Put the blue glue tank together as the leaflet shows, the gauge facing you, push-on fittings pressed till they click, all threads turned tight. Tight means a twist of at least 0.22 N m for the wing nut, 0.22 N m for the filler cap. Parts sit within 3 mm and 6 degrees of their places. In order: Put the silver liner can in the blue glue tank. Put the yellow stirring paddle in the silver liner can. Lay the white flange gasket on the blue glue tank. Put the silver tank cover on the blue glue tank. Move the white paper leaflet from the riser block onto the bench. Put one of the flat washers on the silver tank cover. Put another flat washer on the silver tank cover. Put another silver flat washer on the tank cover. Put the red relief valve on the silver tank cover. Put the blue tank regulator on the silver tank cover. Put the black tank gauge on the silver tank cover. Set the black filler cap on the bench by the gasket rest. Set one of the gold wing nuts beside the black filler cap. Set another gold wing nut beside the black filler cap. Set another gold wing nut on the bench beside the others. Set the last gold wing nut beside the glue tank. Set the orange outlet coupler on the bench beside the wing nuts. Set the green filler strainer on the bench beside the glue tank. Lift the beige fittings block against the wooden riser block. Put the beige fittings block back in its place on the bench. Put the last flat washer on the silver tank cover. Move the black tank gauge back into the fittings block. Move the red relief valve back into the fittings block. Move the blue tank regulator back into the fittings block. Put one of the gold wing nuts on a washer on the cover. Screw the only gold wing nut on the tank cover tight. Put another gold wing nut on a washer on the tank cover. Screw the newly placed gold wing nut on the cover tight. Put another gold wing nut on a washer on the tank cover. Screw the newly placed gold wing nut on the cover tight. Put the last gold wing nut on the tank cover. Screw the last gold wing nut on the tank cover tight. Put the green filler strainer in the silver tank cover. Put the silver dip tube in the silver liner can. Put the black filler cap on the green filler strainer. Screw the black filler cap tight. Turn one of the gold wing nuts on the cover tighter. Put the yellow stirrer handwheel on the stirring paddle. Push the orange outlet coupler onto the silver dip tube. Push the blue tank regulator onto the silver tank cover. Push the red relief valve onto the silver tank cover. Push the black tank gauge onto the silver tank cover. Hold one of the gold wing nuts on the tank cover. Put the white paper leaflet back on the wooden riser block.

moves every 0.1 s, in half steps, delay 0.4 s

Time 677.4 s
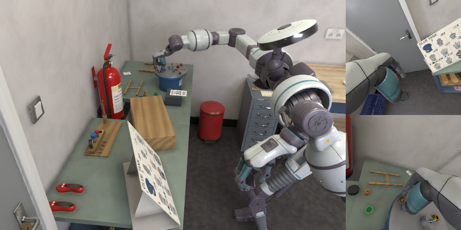C535 R483706703498600502424497565008t516538653i524577655m509554593e616650720 L564654395500600500595500532040t521473653i530412655m506412654e662685383

R504498500499524498500t518507500
R504500500499524498500t519508499i497497499
R502500499500496500500t521508499i497496499
Rt522508499
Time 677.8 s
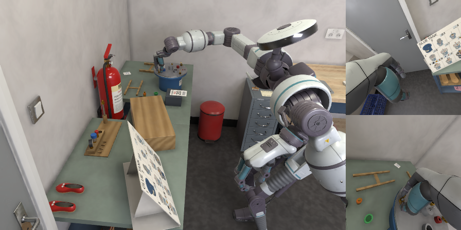C535 R483706703499600503449497586008t514538653i525577655m509554593e607649718 L564655395500600500595500532040t521473653i530412655m506412654e662685383

Rt523509498
Rt523509498
Ri498495499
R502500499500500500500t524508498i498497499
